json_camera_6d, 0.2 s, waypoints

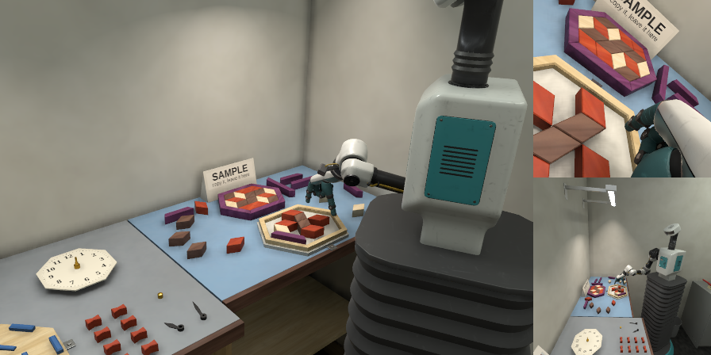R 166 87 1460, 0 92 39, -62 -31 72, 69, tips 15 -11 124, 15 102 125, 7 43 74, -10 40 66, -21 39 59. Base. Camera 730, 2 -92 -39
{"arm": {"position": [0.166, 0.087, 1.460], "rotation": [-0.784, 0.241, -0.571, -0.620, -0.312, 0.720], "gripper": 0.069, "thumb": [0.015, -0.011, 0.124], "index": [0.015, 0.102, 0.125], "middle": [0.007, 0.043, 0.074], "ring": [-0.010, 0.040, 0.066], "little": [-0.021, 0.039, 0.059]}, "base": [0.000, 0.000, 0.000]}

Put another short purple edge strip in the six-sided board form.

{"arm": {"position": [0.178, 0.072, 1.478], "rotation": [-0.868, 0.193, -0.457, -0.496, -0.353, 0.793], "gripper": 0.053, "thumb": [0.015, 0.002, 0.124], "index": [0.015, 0.090, 0.125], "middle": [0.007, 0.044, 0.074], "ring": [-0.010, 0.041, 0.066], "little": [-0.021, 0.039, 0.059]}, "base": [0.000, 0.000, 0.000]}
